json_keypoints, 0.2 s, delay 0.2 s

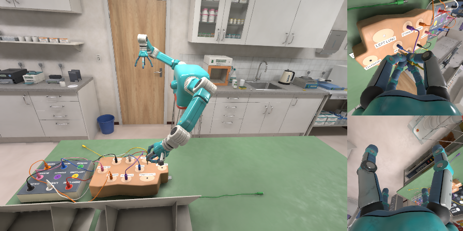R 398 -125 1343, -1 0 -100, 0 100 0, 126, tips 0 -73 123, 72 0 123, 0 72 123, -72 0 123. L 314 749 1069, 61 -20 -76, 67 65 37, 3, tips 0 13 120, 5 0 122, 0 -3 121, -15 0 121. Base. Camera 277 1350 1625, -10 -88 -47, -100 9 5
{"right": {"points": [399.0, -124.9, 1463.2, 398.5, -197.9, 1343.2, 398.1, -51.8, 1343.2], "thumb": [0.0, -72.6, 123.2], "index": [72.4, 0.0, 123.3], "middle": [0.0, 72.4, 123.3], "ring": [-72.4, 0.0, 123.3]}, "left": {"points": [240.5, 772.7, 1160.6, 321.8, 756.3, 1073.1, 306.6, 741.4, 1064.7], "thumb": [0.0, 12.8, 119.7], "index": [5.2, 0.0, 121.7], "middle": [0.0, -3.5, 121.0], "ring": [-14.5, 0.0, 121.2]}, "base": [0.0, 0.0, 0.000]}

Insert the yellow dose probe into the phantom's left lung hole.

{"right": {"points": [399.1, -125.2, 1463.1, 398.5, -198.3, 1343.1, 398.1, -52.2, 1343.1], "thumb": [0.0, -72.5, 123.2], "middle": [0.0, 72.3, 123.3]}, "left": {"points": [238.9, 774.8, 1091.8, 322.5, 757.9, 1006.8, 309.5, 744.9, 998.9], "thumb": [0.0, -5.2, 107.7], "index": [-26.8, 0.0, 91.8], "middle": [0.0, 27.5, 92.1], "ring": [15.5, 0.0, 98.2]}, "base": [-0.1, 0.0, 0.000]}
